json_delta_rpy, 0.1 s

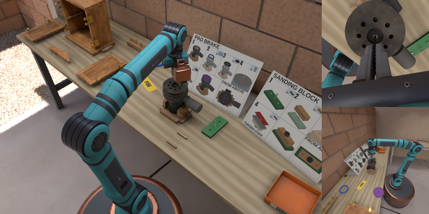R 500 30 253, 0 0 -100, 78 -62 0, 5. Base. Camera -327 -559 1084, 54 45 -71, 60 -80 -5

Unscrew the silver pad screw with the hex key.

{"arm": {"grip": 0.00}}
